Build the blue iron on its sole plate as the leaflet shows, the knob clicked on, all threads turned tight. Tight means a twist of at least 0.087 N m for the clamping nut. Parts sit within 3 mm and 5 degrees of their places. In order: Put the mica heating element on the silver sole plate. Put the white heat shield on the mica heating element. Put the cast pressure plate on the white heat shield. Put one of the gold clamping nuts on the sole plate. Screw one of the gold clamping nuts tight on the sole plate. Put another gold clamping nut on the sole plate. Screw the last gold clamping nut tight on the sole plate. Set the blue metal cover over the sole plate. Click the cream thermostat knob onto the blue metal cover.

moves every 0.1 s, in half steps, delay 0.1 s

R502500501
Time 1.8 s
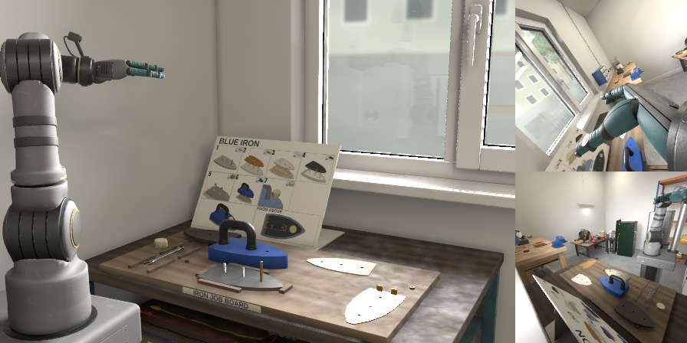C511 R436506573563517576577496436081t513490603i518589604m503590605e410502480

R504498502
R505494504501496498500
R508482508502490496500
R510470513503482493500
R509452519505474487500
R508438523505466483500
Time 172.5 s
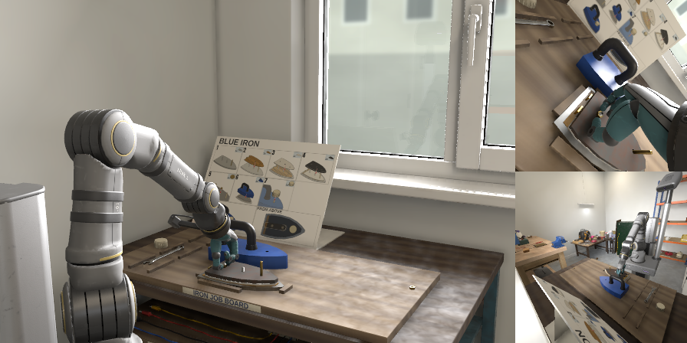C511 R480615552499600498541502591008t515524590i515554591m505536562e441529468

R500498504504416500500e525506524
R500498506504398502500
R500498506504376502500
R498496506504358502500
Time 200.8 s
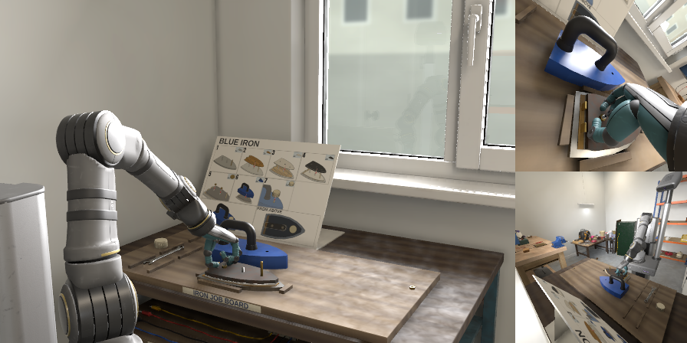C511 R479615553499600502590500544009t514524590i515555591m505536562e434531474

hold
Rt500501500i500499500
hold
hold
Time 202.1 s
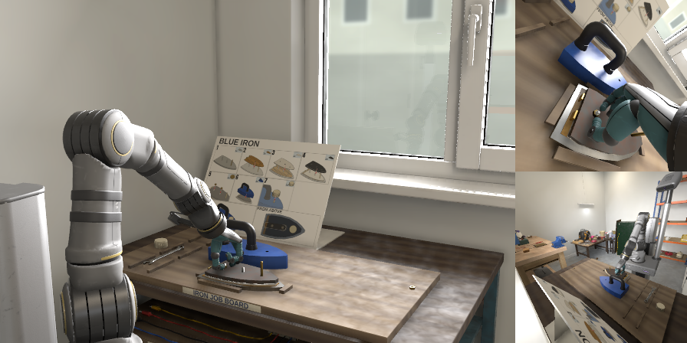C511 R482615551499600499563502577008t515525590i515554591m505536562e440529467

R504498502501426498500
R503498503501422498500i499501501
R500500504503416499500
R500500506503408499500
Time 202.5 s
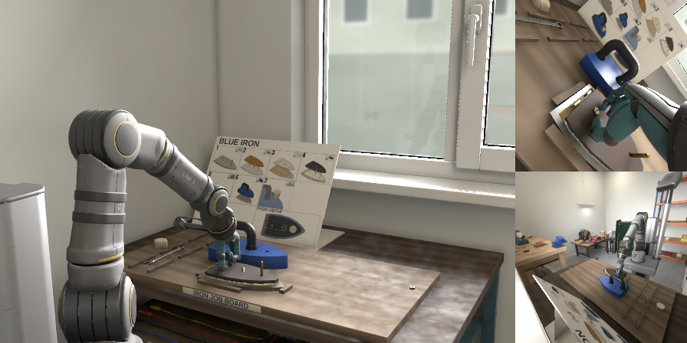C511 R482615551500600498529502596008t515525590i515554591m505536562e443529468

R498500506504392502500
R497498507504374502500
R496498505504358502500
R497498503504350502500
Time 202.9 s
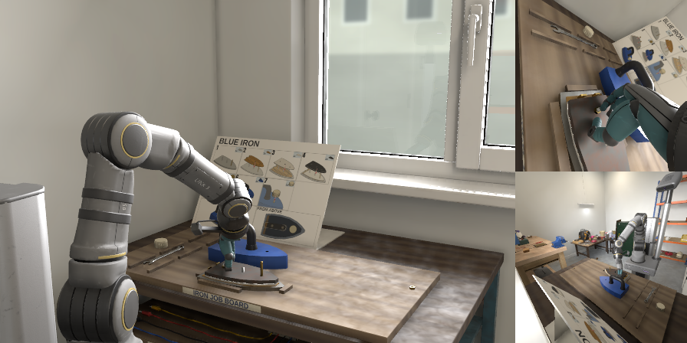C511 R482615551500600499474501597008t515525590i515554592m505536562e447532477

R497500501502346501500
R498500499501346503500
R500502496499346502500
R498500495499348502500
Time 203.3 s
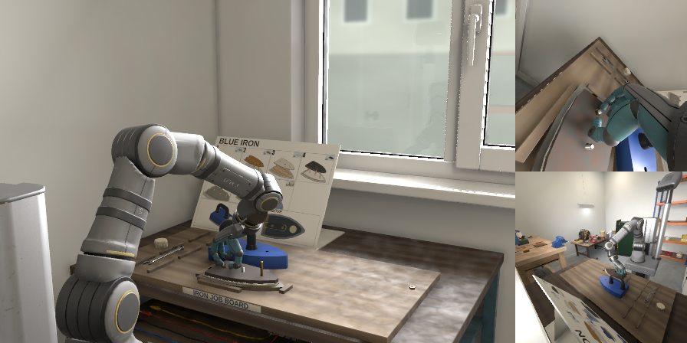C511 R481615552501600500413501549008t515525590i514555592m505536562e456541491

R500500494499378502500i500499499
R500500496499422502500
hold
hold
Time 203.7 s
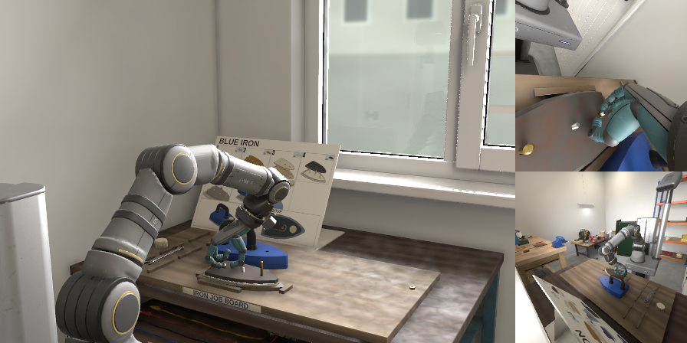C511 R481615551500600500401500490008t514525590i515554591m505536562e460549498

hold
hold
R496500505i500499500
R490500509t500504500i500496500
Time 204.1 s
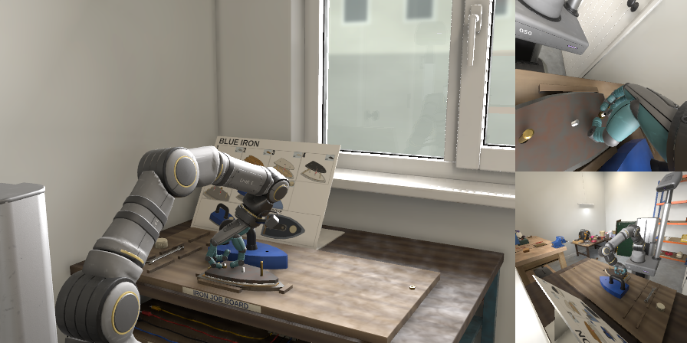C511 R481615551500600500401500487008t514525590i515554591m505536562e460549498

hold
Ri500495500
Rt500502500i500495500
Rt500497500i501495500
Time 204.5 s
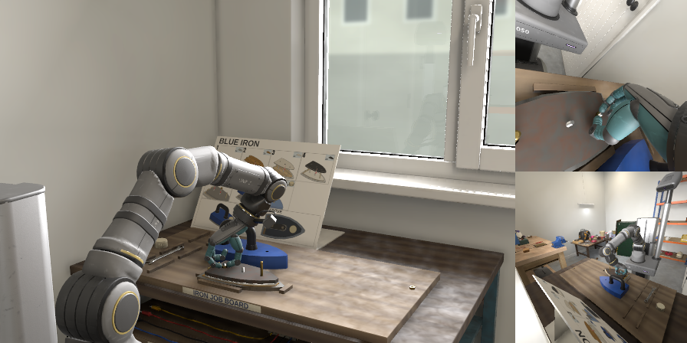C511 R480615552500600500401500487002t515528590i515549592m505536562e460549498

Rt500500499i500498499
R500500500500506500500t501508496i502493495m500500498
R502500501500536500500t502514493i503487491m500500497
R504500502500570500500t502515492i503486490
R504498502500598500500t502516491i503484490m500500497
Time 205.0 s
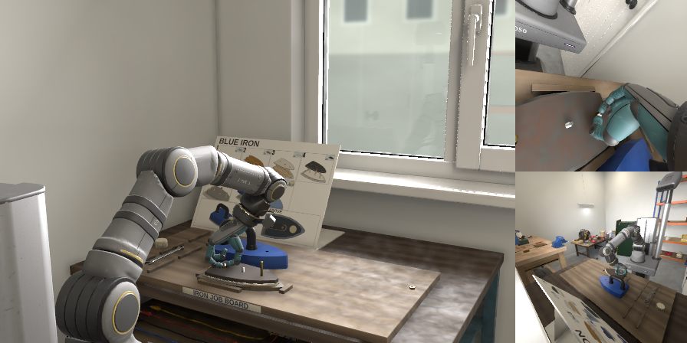C511 R479615552500600500400500495001t515528590i516548591m505536560e459547497

R504498502500614500500t502515492i503486491e465444444
R504498502500620500500t502516492i503485491m500500497
R504500502499616502500t502517491i503484490
R503500499499586502500m500500497
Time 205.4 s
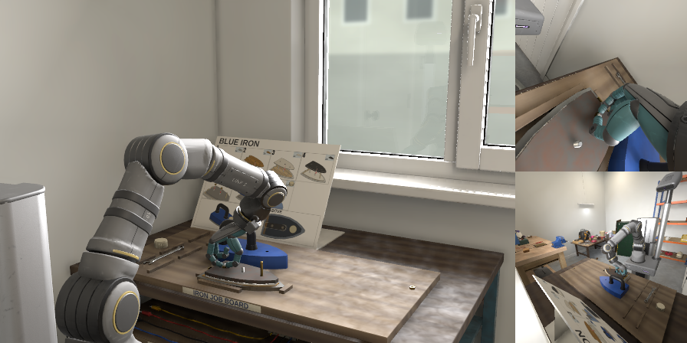C511 R480615553501600500413501550001t514528590i516547591m505536557e454539488

R503500499499552502500
hold
R502500501500508500500t504515491i502486490m500501498
Rt504510495i501490494
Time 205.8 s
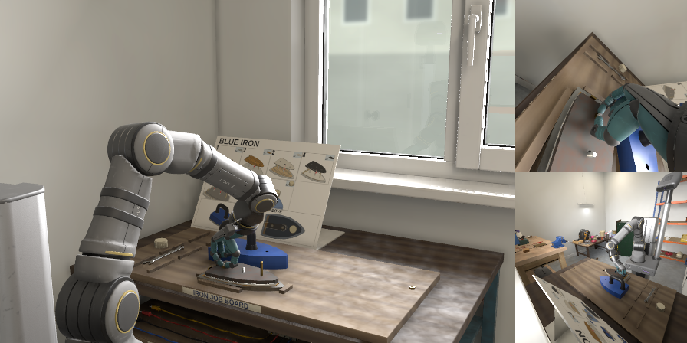C511 R480615553500600500432500574000t512529590i516547592m505536554e451536484

Rt504507496i501493496
R500502500500502500500m500501499
R501502498500514500500t503509496i498492495
R500502500500530500500t503511495i500490493
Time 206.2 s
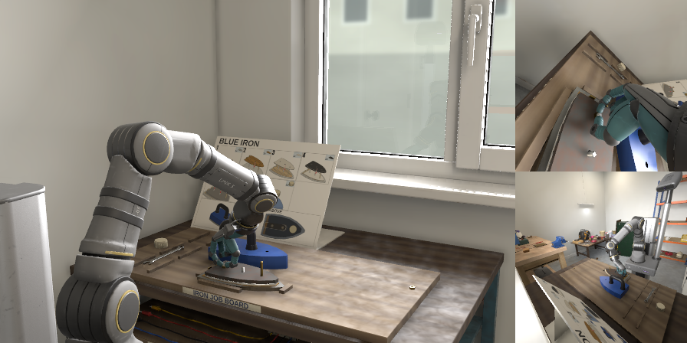C511 R480615553500600500433500574001t514529590i517546592m505538553e451536483

R502502501500542500500t503512493i501489492
R502502501500550500500t504514492i503487491
R502502501500552500500t504516491i503486490
R503502499500554500500
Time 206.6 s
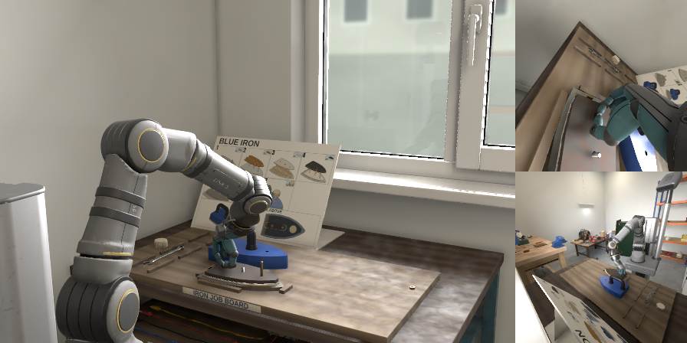C511 R480615553500600500450500586001t514528590i516546592m505538552e449533479

R503502499500554500500
R502502501500554500500
R502502501500552500500
R502502501500552500500
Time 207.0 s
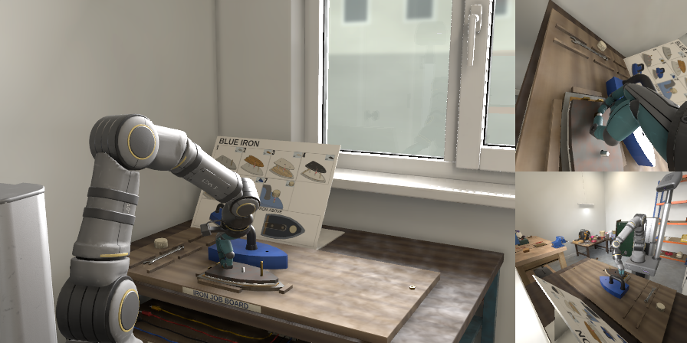C511 R480615553500600500476500597001t514528590i516547592m505538552e446531474

R502502501500552500500
R502502501500554500500
R501502498500554500500
R501502498500554500500
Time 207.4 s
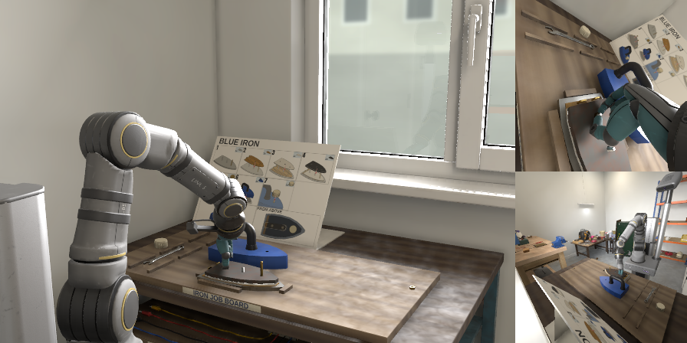C511 R481615552500600500503500600001t514528590i516547592m505538552e444530470

R501502498500554500500
R500502500500552500500
R500502500500552500500
R502502501503550499500
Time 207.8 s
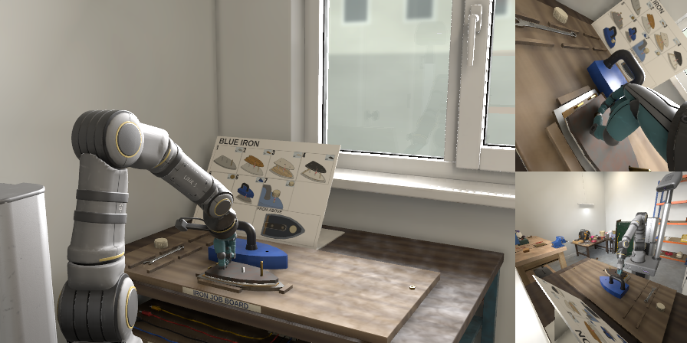C511 R481615552500600499531501595001t514528590i515547592m505538552e442529467

R502502501503538499500
hold
hold
hold
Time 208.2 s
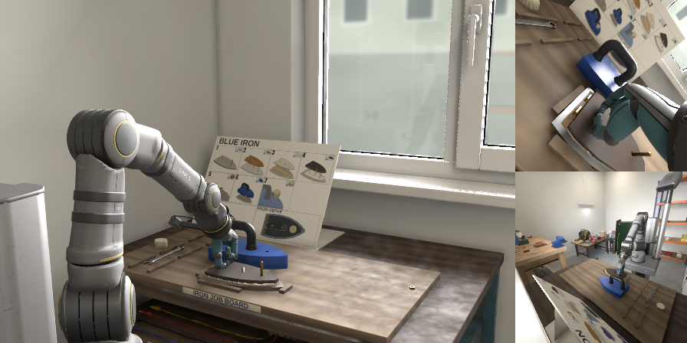C511 R481615552500600500548500588001t514528590i515547592m505538552e441529467

hold
hold
hold
R501502503498516499500
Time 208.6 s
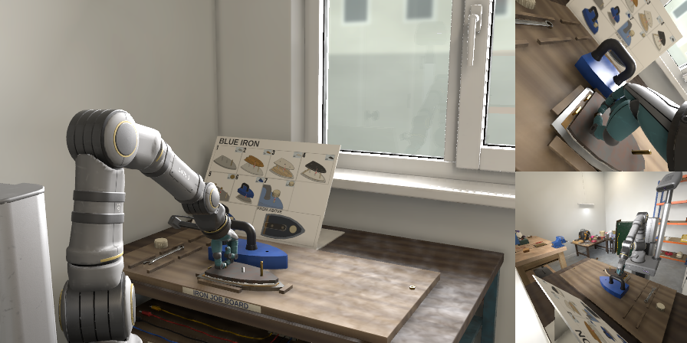C511 R481615552500600501549499587001t514528590i515547592m505538552e441529467

R500502500497530501500
R502502501498544499500
R502502501500550500500
R502502501501554498500
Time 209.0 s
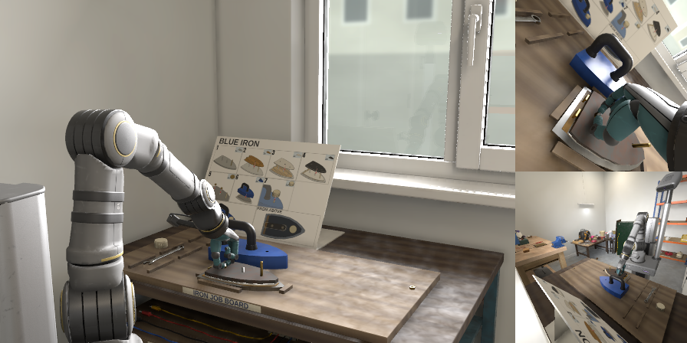C511 R481615552499600500564501577001t514529590i515547592m505538552e440529467

R502502501501554498500
R502502501501554498500
R502502501501554498500
R502502501500554500500e470510535
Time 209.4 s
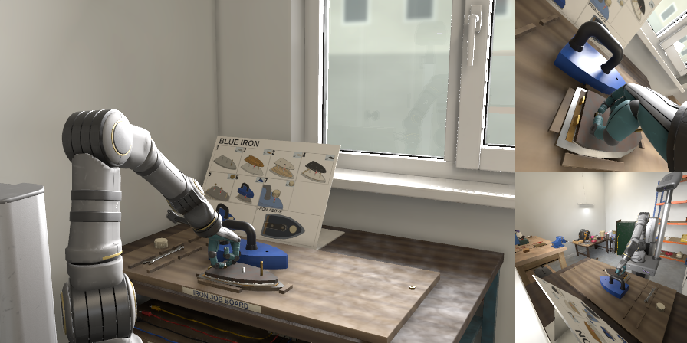C511 R481615552500600500583500556001t514528590i516547592m505538552e438530470

R502502501498554499500
R502502501498554499500
R502502501498554499500
R502502501500554500500
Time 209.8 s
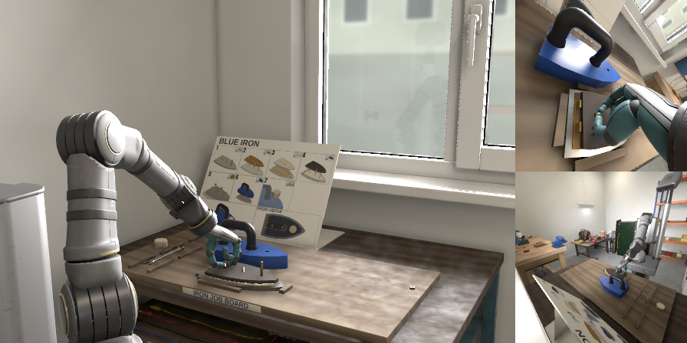C511 R481615552500600500595500532001t514528590i516547592m505538552e433531476

R502502501500554500500
R502502501498554499500
R502502501498554499500
R502502501498554499500
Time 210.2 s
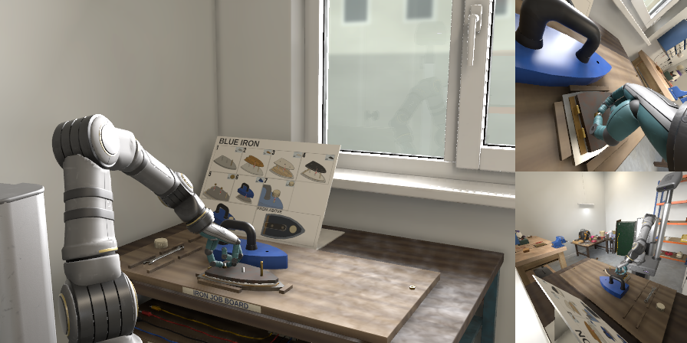C511 R480615551500600500600500504001t514528590i516547592m505538552e430534481

R502502501500552500500
R502502501500538500500
hold
hold
